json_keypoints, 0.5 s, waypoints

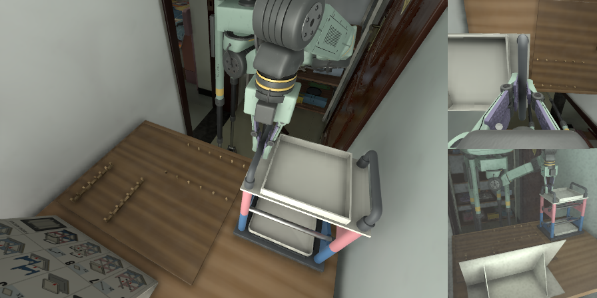R 693 189 312, 1 1 -100, -5 -100 -1, 13. Base. Camera 1006 213 643, -62 -23 -75, -34 94 0
{"arm": {"points": [691.6, 187.7, 432.5, 693.6, 205.1, 312.6, 691.9, 172.6, 312.3]}, "base": [0.0, 0.0, 0.000]}

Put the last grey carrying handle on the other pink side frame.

{"arm": {"points": [694.1, 189.5, 432.5, 695.9, 212.8, 312.5, 693.4, 166.2, 312.4]}, "base": [-0.2, 0.1, 0.000]}
